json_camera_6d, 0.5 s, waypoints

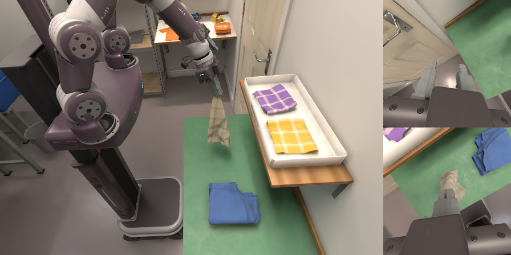R 97 -133 785, 42 70 57, -35 71 -61, 2. L 96 -350 976, 68 53 51, -52 84 -17, 36. Base. Camera 1653, -7 -68 -73
{"right": {"position": [0.097, -0.133, 0.785], "rotation": [0.837, -0.060, -0.545, -0.349, 0.707, -0.615], "gripper": 0.002}, "left": {"position": [0.096, -0.350, 0.976], "rotation": [0.520, 0.154, -0.840, -0.523, 0.835, -0.170], "gripper": 0.036}, "base": [0.000, 0.000, 0.000]}

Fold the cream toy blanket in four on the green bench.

{"right": {"position": [0.093, -0.167, 0.749], "rotation": [0.837, -0.060, -0.545, -0.350, 0.707, -0.615], "gripper": 0.001}, "left": {"position": [0.092, -0.384, 0.941], "rotation": [0.519, 0.154, -0.840, -0.523, 0.835, -0.170], "gripper": 0.036}, "base": [0.000, 0.000, 0.000]}
